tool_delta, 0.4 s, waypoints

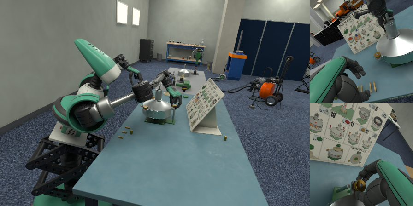R 176 469 1161, 0 100 0, 82 0 -57, 20, tips 11 29 124, 23 64 125, 6 64 126, -10 43 56, -22 41 51. L -114 397 1373, 14 98 -10, -99 14 -3, 36, tips 15 -21 124, 23 -72 125, 6 -72 125, -10 -40 66, -21 -39 60. Base. Camera 598, 3 37 93, 100 -8 0

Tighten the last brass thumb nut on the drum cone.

R500497501501500508485t515528489i497485495m500483493r500500500l501499500 L499500500500500500499t500500500i500500500m500499500r500500500l500500499 B500500500
